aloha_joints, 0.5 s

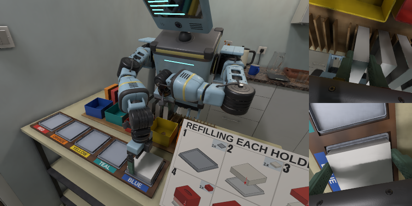R joints 113 -9 -112 43 -75 74 139, 598 32 839, -1 -1 -100, -100 0 1, 110. L joints 109 15 -91 117 105 -85 102, 272 -1 916, -38 -1 -93, 1 -100 0, 28. Torso joints 418. Base. Camera 948 252 1339, -78 -38 -49, -47 88 5
[1.899, 0.255, -1.597, 2.040, 1.825, -1.486, 1.781, 0.25, 1.974, -0.152, -1.955, 0.742, -1.312, 1.298, 2.434, 1.00, 0.418, 0.000, 0.000, 0.000]

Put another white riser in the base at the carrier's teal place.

[2.058, 0.260, -1.434, 2.042, 2.049, -1.579, 1.827, 0.21, 2.059, -0.120, -1.924, 0.814, -1.288, 1.352, 2.464, 1.00, 0.417, 0.000, 0.000, 0.000]
